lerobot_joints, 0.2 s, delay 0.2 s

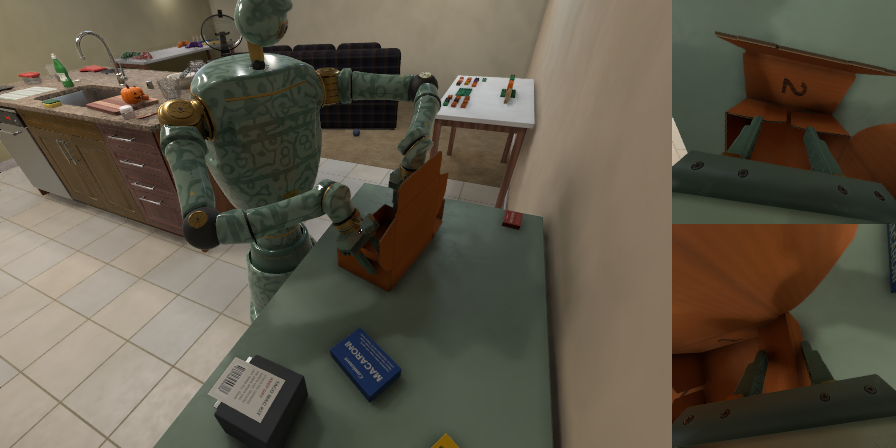R joints 69 22 -75 97 66 -84 -91, 562 -15 67, 47 27 -84, 19 -96 -21, 47. L joints 100 42 -105 103 116 -91 7, 482 195 83, -3 -2 -100, 99 16 -3, 58. Torso joints 289. Base. Camera 960 -458 638, -62 50 -60, 65 76 -5
{"right_j1.pos": 69.4, "right_j2.pos": 22.1, "right_j3.pos": -74.8, "right_j4.pos": 97.1, "right_j5.pos": 65.8, "right_j6.pos": -84.0, "right_j7.pos": -91.2, "right_grip.pos": 42, "left_j1.pos": 99.8, "left_j2.pos": 42.0, "left_j3.pos": -104.7, "left_j4.pos": 103.0, "left_j5.pos": 115.8, "left_j6.pos": -90.5, "left_j7.pos": 7.1, "left_grip.pos": 53, "t1.pos": 288.8, "forward.pos": 0.0, "left.pos": 0.0, "turn_left.pos": 0.0}

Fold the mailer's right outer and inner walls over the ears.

{"right_j1.pos": 71.2, "right_j2.pos": 18.4, "right_j3.pos": -79.9, "right_j4.pos": 93.7, "right_j5.pos": 63.8, "right_j6.pos": -93.5, "right_j7.pos": -88.5, "right_grip.pos": 24, "left_j1.pos": 99.0, "left_j2.pos": 41.9, "left_j3.pos": -104.9, "left_j4.pos": 102.5, "left_j5.pos": 115.2, "left_j6.pos": -90.0, "left_j7.pos": 6.6, "left_grip.pos": 53, "t1.pos": 288.2, "forward.pos": 0.0, "left.pos": 0.1, "turn_left.pos": 0.0}
